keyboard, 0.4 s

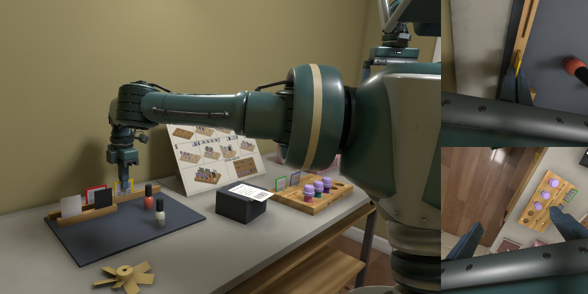R 464 35 855, 0 100 0, -100 0 9, 110. L -282 353 883, 0 100 1, 69 0 -73, 1. Base. Camera 414, 1 24 97, 100 -5 0

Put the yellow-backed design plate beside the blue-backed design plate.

L> d1 r23 s1 x1
